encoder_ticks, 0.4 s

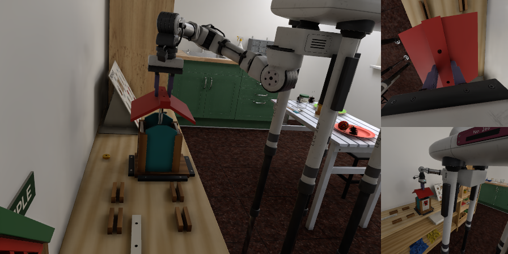R joints 56 104 -77 115 -72 95 -28, 664 28 282, 1 0 -100, 100 -1 1, 31. Torso joints 682. Base. Camera 772 977 528, -21 -91 -35, -98 18 11
2688,3231,1177,3357,1230,3134,1729,31,682,0,0,2048

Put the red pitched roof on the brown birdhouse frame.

2689,3227,1171,3361,1224,3129,1730,0,682,0,0,2048
